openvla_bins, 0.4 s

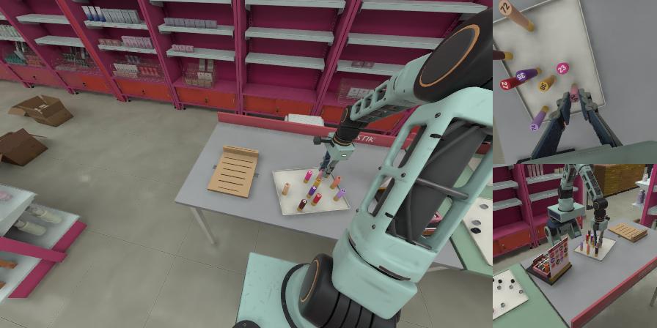R 345 29 743, 1 64 77, -6 -77 63, 20. Base. Camera 672, 0 -64 -77

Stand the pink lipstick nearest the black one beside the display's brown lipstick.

128 120 118 128 128 128 0 128 128 128
